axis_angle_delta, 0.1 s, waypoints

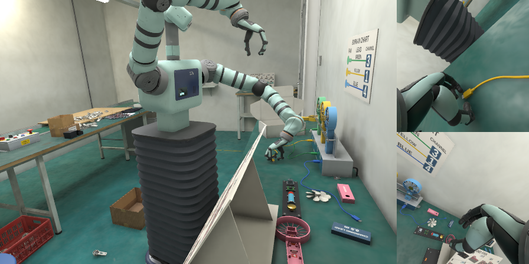R 431 -53 513, 0 0 -100, 99 -15 0, 35, tips 12 15 104, 18 63 106, 4 63 105. L 435 190 4, 7 -8 -99, 77 64 0, 14, tips 14 -21 91, 14 -59 92, 6 -37 62. Base. Camera 761 -918 485, -55 79 -27, 83 55 -7

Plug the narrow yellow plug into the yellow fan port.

right position: 0.0 0.1 0.0; rotation: 0.99 0.15 0.02 0.6; gripper: 3.5; thumb: 0.0 0.0 0.0; index: 0.0 0.0 0.0; middle: -0.1 0.0 0.0
left position: 0.0 0.0 0.3; rotation: -0.40 -0.24 0.89 0.9; gripper: 1.5; thumb: 0.0 0.0 0.0; index: 0.0 0.1 0.0; middle: 0.0 0.0 0.0
base: 0.0 0.0 0.0
